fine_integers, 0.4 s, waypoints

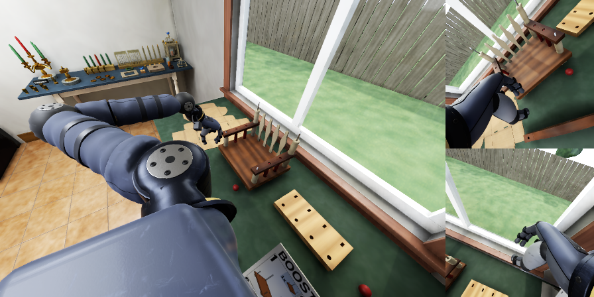R 645 72 551, -1 39 -92, 99 11 3, 26, tips 15 26 124, 24 67 125, 6 67 125, -10 40 66, -21 39 60. L 238 555 208, -10 6 -99, -99 2 10, 37, tips 15 -21 124, 24 -72 126, 7 -73 125, -10 -40 66, -21 -39 59. Base. Head 66 46. Camera 83 74 680, 28 64 -72, 91 -41 0
64538,7154,55136,-18787,-21214,-4183,2598,1486,2595,12413,2374,6668,12493,610,6716,12489,-987,4010,6602,-2147,3872,5999,23771,55540,20784,21669,-22243,-1773,3702,1495,-2068,12441,2363,-7235,12581,651,-7306,12532,-962,-4034,6594,-2132,-3886,5949,0,0,0,11527,8025

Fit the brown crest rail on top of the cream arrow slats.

64572,7141,55086,-18775,-21188,-4178,2566,1495,2529,12380,2373,6674,12492,608,6757,12485,-992,4006,6592,-2123,3867,6006,16262,54817,15089,21572,-22199,-1805,3716,1506,-2052,12443,2360,-7241,12579,648,-7286,12529,-967,-3976,6632,-2112,-3887,5960,-12,0,-15,11513,8022
